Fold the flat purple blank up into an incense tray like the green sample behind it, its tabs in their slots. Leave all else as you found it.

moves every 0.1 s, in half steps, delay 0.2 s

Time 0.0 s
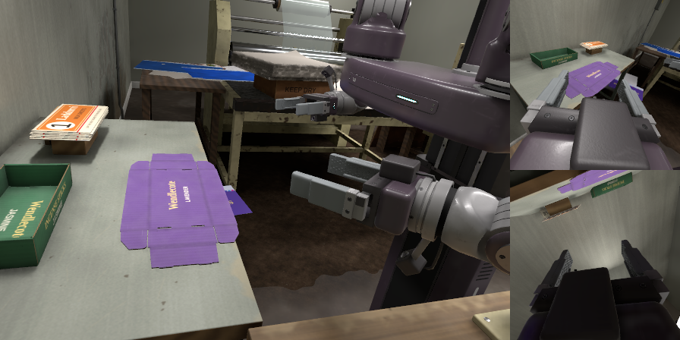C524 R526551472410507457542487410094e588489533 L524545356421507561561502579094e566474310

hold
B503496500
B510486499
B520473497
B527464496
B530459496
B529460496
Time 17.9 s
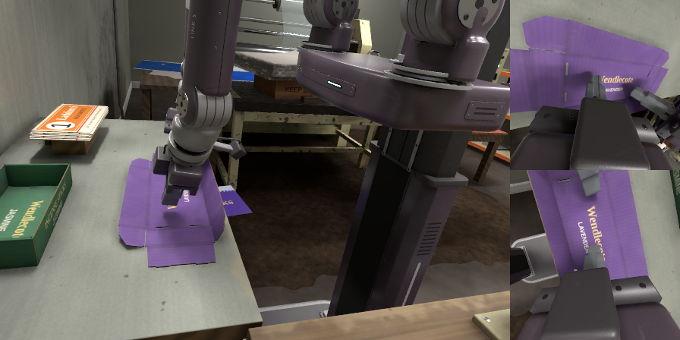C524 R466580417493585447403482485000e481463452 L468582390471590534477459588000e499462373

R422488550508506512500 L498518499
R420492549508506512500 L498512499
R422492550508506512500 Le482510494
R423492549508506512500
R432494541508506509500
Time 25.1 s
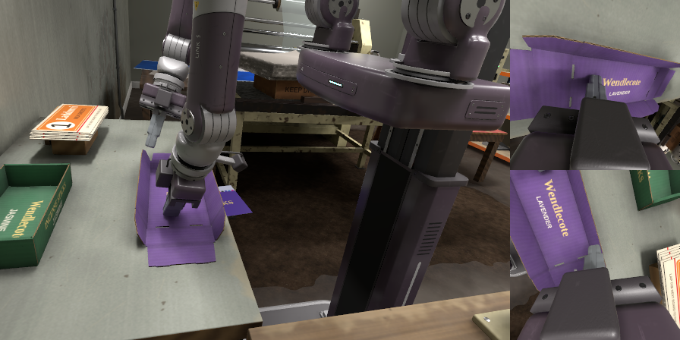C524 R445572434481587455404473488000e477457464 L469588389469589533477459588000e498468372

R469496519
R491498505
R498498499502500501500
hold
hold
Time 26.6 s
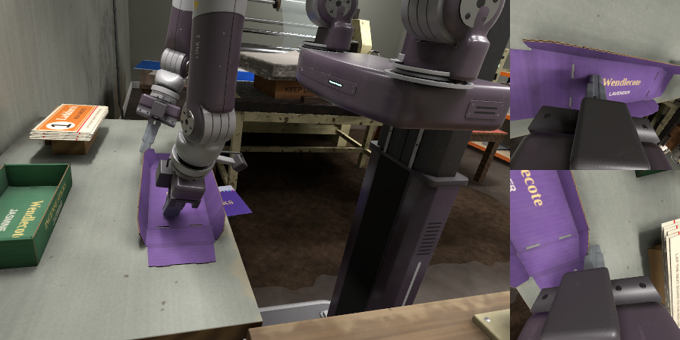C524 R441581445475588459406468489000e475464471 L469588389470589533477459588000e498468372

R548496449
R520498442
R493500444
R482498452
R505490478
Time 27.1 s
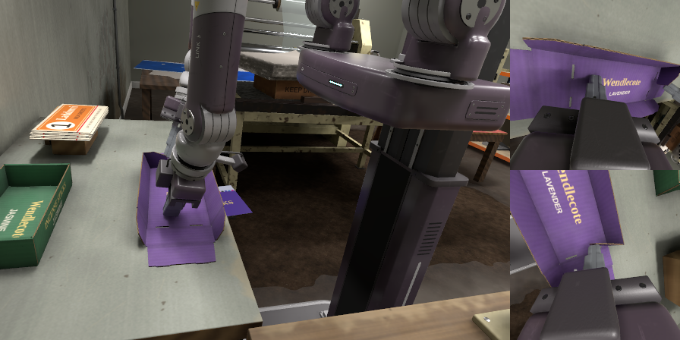C524 R456580436475588459406468489000e482461462 L469588389469589533477459588000e498468372

R536480506501498498500
R553472529
R558468549503500500500
R558470562503500500500
R559476567502498497500
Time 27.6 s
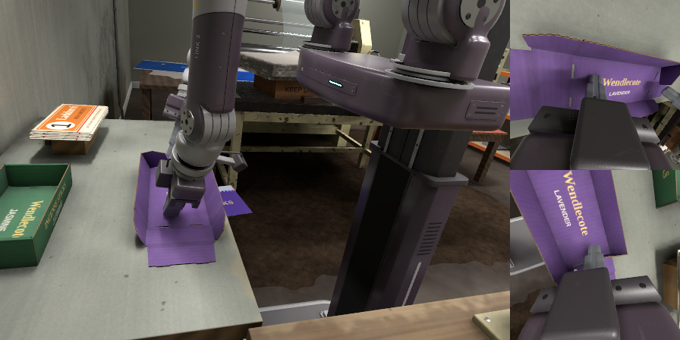C524 R459577432476588459406469488000e486457460 L469588389470589534477459588000e498468372

R564488564
R566502558502498497500
R549526544
R528550530
R507556513
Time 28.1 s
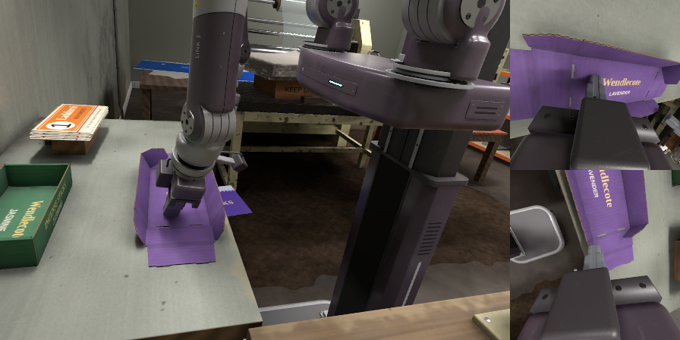C524 R477572450477589461406470487000e491451472 L469588389469589533477459588000e498468372

R489548501503500500500
R470526496
R454504494
R446494488
R443494478
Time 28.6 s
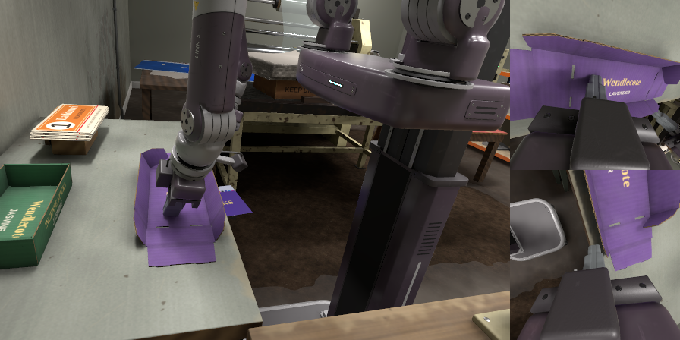C524 R477584453478590462405471486000e486463475 L469588389470589533477459588000e498468372

R448496459
R456496442
R479496440
R503498444
R524498453
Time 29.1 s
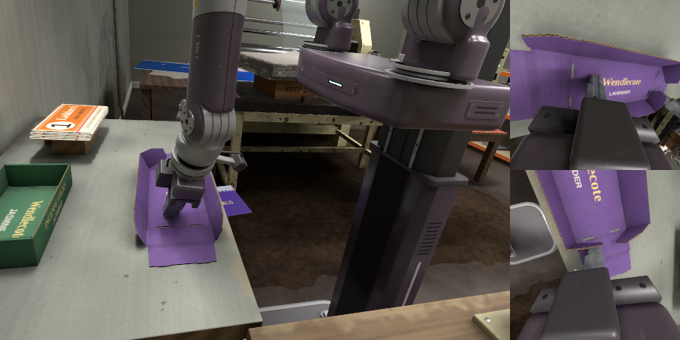C524 R464583446478590462405471486000e483462467 L469588389470589533477459588000e498468372

R531496464
R504492475501500498500
R474488482502498494500
R469494478503498492500
R480506471505498494500
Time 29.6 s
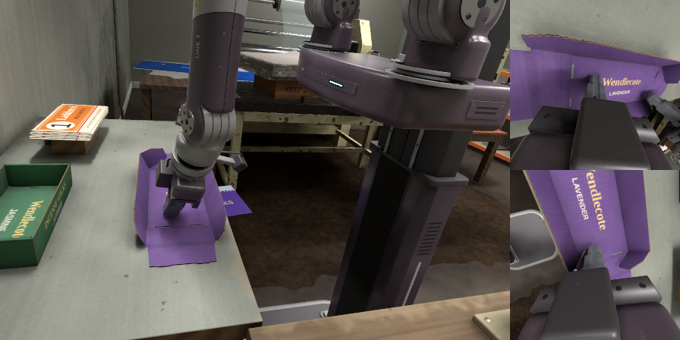C524 R466582433478590463405471486000e486461457 L469588389469589534477459588000e498468372

R494516472504498495500
R503520480 L500502500
R504518488 L500476500495498503500
R502516497 L498446499489496507500
R504512501 L495424491484496510500
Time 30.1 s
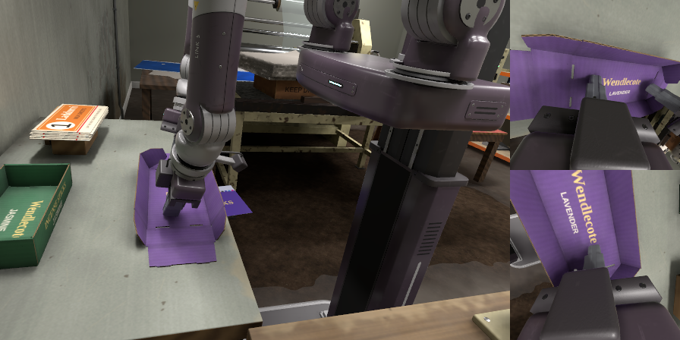C524 R461584427484592465404477483000e483463452 L469588389470589534477459588000e498467372

R503508502 L487422477483496512500
R504508501 L469452455483496512500
L451486433484494510500
L445502421484494510500
L447504422484496510500
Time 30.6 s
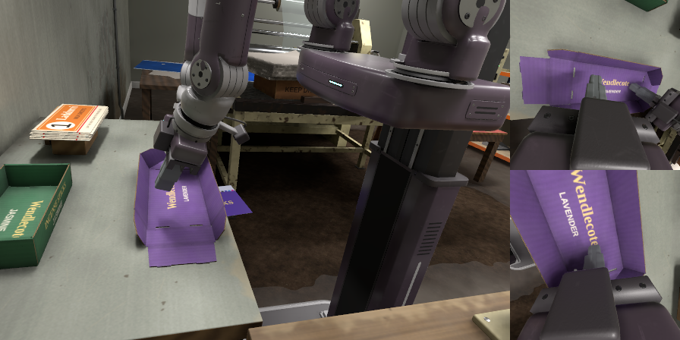C524 R461587426483592465404476484000e483466451 L465572383460589520476469592000e505453375

L454504433487496510500
L464502446489496507500
L479500468492498504500
hold
hold
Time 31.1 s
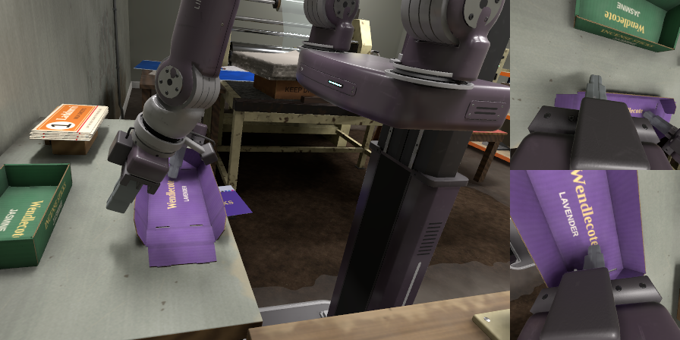C524 R461587426483592465404476484000e483466451 L452573364452588508475478594000e504458367

hold
hold
R503508502 L500522500e488520496
R504512501 L498544499e481540492
L497550498
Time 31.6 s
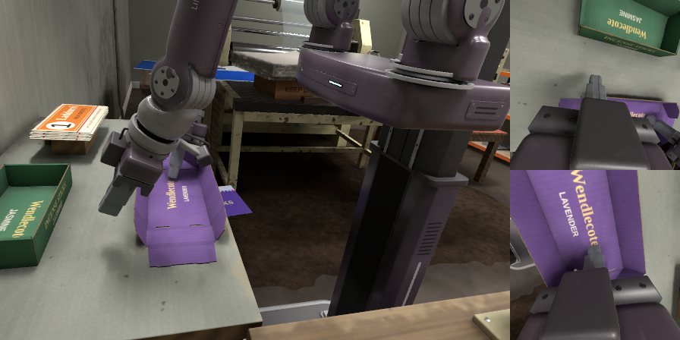C524 R461587426483592465404476484000e483466451 L451573363452587506475480595000e505458367

L503546500
L527522501
L556498503
L573486517
L578488536
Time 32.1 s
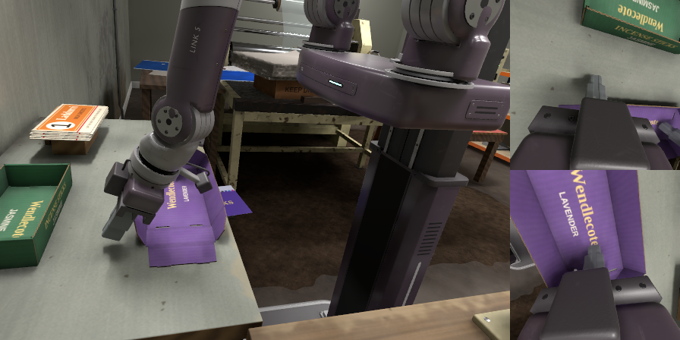C524 R461587426483592465404476484000e483466451 L453584362452587506475480595000e502467366

L568494559501500498500
L547494573
L515496568
L487498558
L468500544
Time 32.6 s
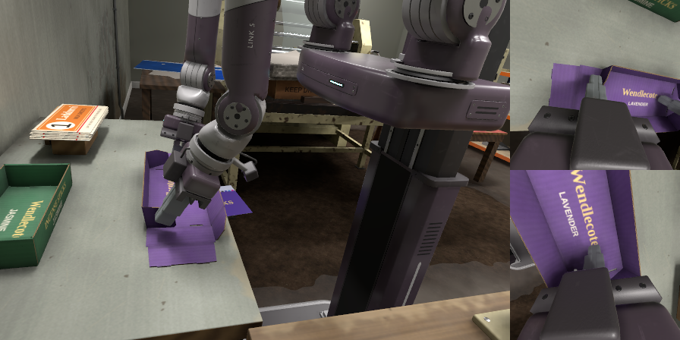C524 R461587426483592465404476484000e483466451 L470581374451587506474480594000e506462372

L464498530
L497490520
L534480512498500499500
L562472498498500496500
L578468485499502494500
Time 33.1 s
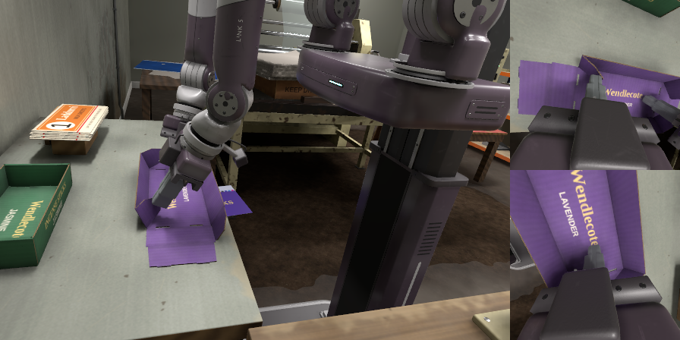C524 R461587426483592465404476484000e483466451 L465581384452587506474479594000e505461382

L584472475499502494500
L585478470498500496500
L588488476498500496500
L589502481498500493500
L568528485
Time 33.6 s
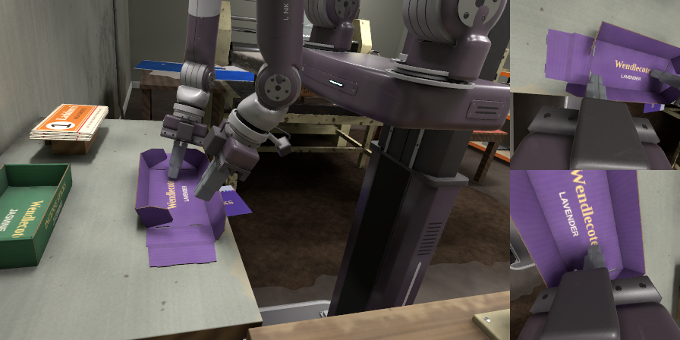C524 R461587426483592465404476484000e483466451 L486573380455589505474482595000e512452378

L540550488498500496500
L513556490
L491550493
L469526488500500500500
L454504481
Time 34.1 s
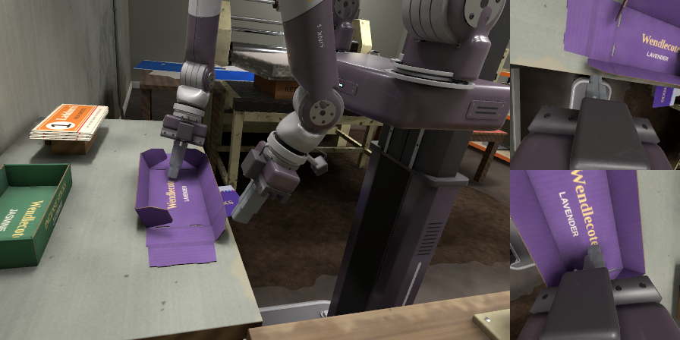C524 R461587426483592465404476484000e483466451 L501581376458591503474484595000e513461371

L441494484
L434494493
L429494513
L433496533
L454498545
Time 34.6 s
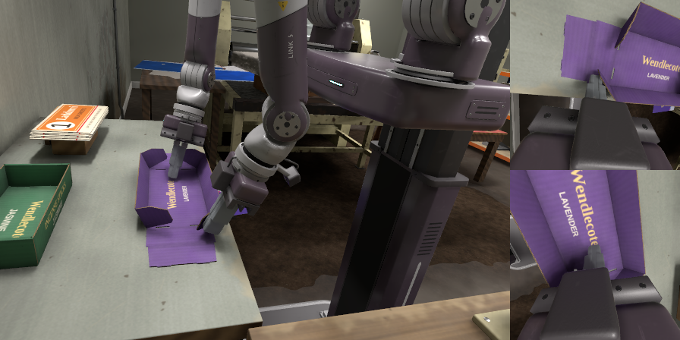C524 R461587426483592465404476484000e483466451 L488584373458591504474484595000e509463370

L478498547
L497498546
L505496539497500500500
L478486515490500500500
L451474491481502498500
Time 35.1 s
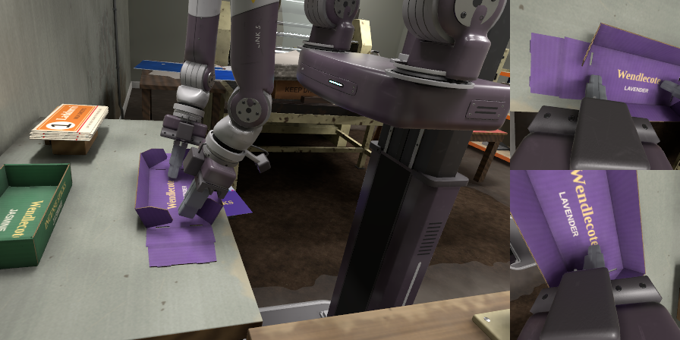C524 R461587426483592465404476484000e483466451 L477584384459591503474484595000e506462382

L466456473478500498500
L497444459480500499511
L514458440486500499500
L521478422493500499524
L524498415
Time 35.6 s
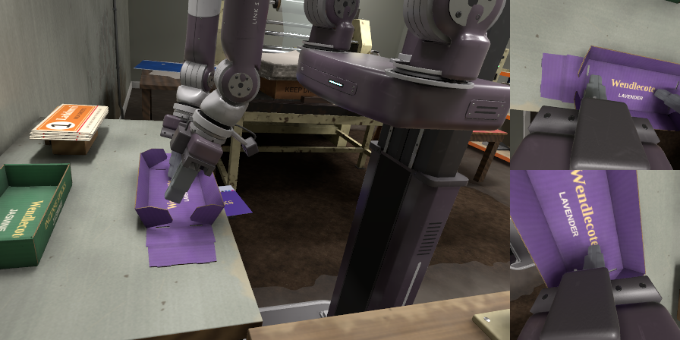C524 R461587426483592465404476484000e483466451 L471575381459591490474499597000e508454387

L524508412498500499512
L523512413
L523516416500498500506
L520530429
L517542447
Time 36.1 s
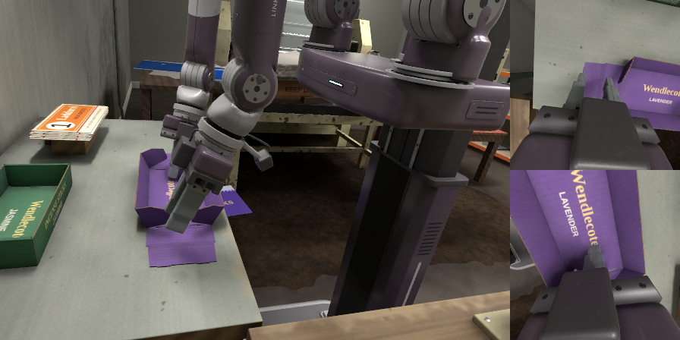C524 R461587426483592465404476484000e483466451 L477574358460591487474502597036e511453369

L510544467
L507540485
L504530495
L502522497
L501516498
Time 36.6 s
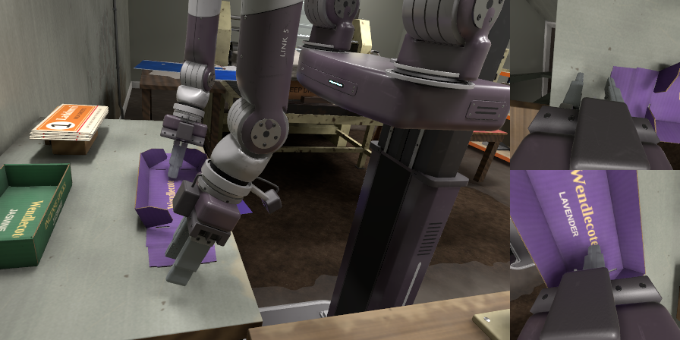C524 R461587426483592465404476484000e483466451 L480584345460591487474502596042e512463357

L501510498
L500508500
hold
hold
hold
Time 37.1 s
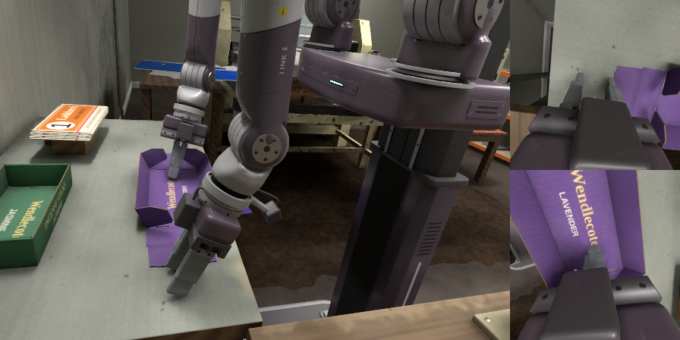C524 R461587426483592465404476484000e483466451 L481587345460591487474502596042e511466356

hold
R504514501 L502506504
R504516501 L504502511
L502502517
L499502520498500499500
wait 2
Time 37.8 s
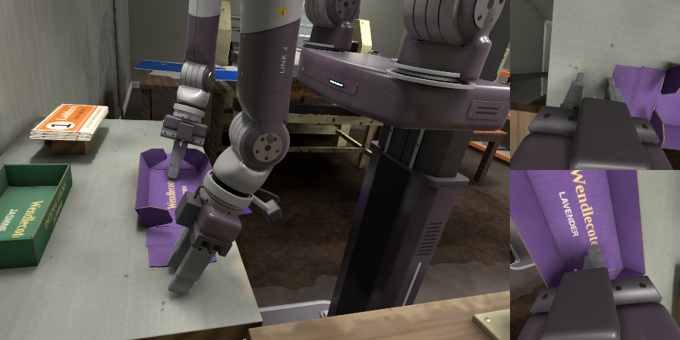C524 R461587426483592465404476484000e483466451 L481587346460591487473502596041e511466357

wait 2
L499502507
L499498507
L499496507
L499490507
L498486509
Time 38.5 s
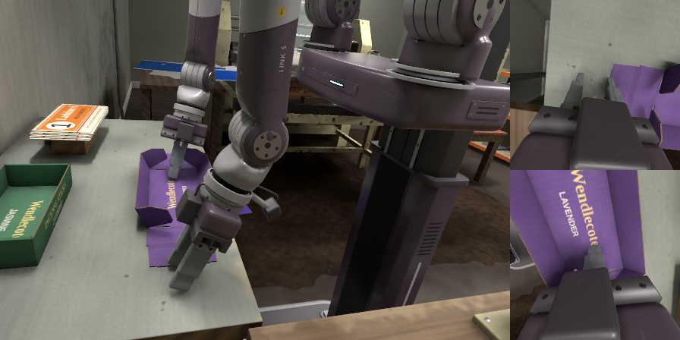C524 R461587426483592466404476484000e483466451 L481587347460590486473503596041e510466359

L498482512
L498480512
L497478513
L498478516
L496480518
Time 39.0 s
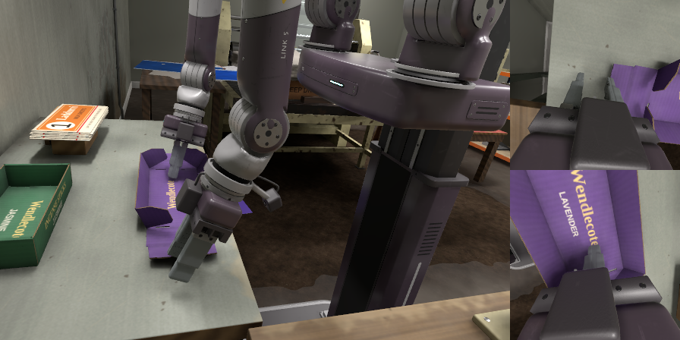C524 R461587426483592466404476484000e483466451 L481583348460590486473503596041e511462360

L495482519
L497482520
L498484516
L503494492
L508506468
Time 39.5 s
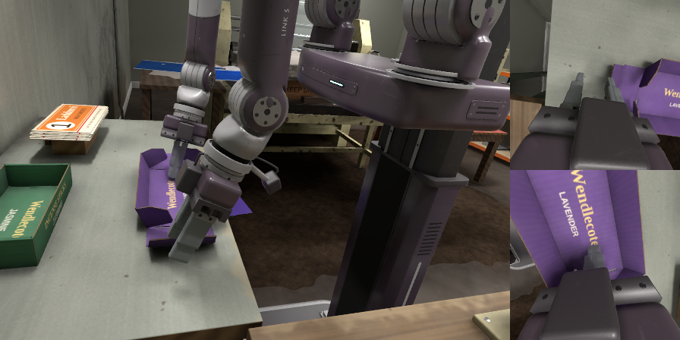C524 R461587426483592465404476484000e483466451 L480578351460591486473503596042e512457364

L507526465
L506542474
L503540487
L501528498
L500514503
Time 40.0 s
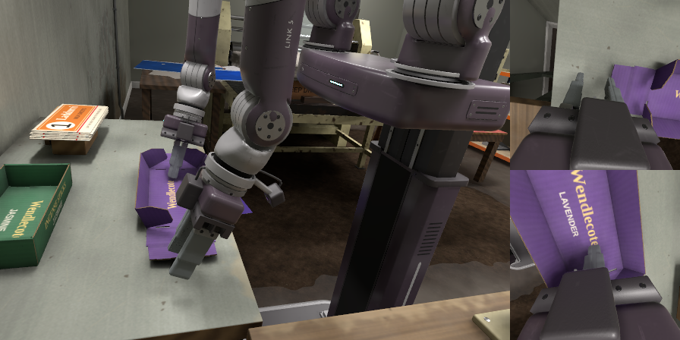C524 R461587426483592465404476484000e483466451 L481582345460591487473502596042e512461358

hold
hold
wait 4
L497500500
hold
hold
